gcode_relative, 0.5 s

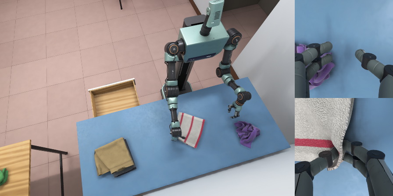R 624 -317 826, -1 7 -100, 84 -54 -5, 2, tips 0 -16 144, 12 2 147, -12 4 146. L 558 201 921, 27 -14 -95, -96 -3 -27, 38, tips 0 28 145, 12 -27 146, -12 -27 146. Base. Camera 843 -563 2301, -40 6 -91, 22 98 -4

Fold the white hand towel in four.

T1 G91 G1 X-0.2 Y-1.2 Z0.3 A5.0 B-4.3 C-0.3 S0.0
T2 G91 G1 X21.5 Y-51.4 Z-18.5 A-0.2 B5.4 C-6.1 S38.4
